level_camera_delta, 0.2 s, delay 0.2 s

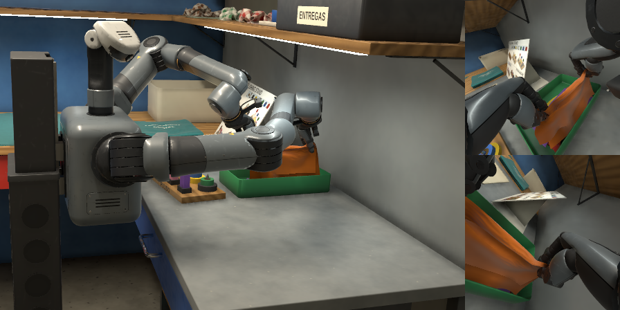R 258 410 1784, 31 91 26, -12 -23 97, 0, tips 13 39 122, 24 50 125, 6 58 121, -14 43 56. L 88 407 1729, 40 92 6, -9 10 -99, 0, tips 12 -44 121, 24 -53 126, 6 -61 121, -14 -43 56. Base. Camera 549, 1 24 97, 100 -5 0

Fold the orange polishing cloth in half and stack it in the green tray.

R500506503497500499500t507526488i498481491m500497499r500500500 L498512507498500500500t509475487i498522490m500503499r500501501
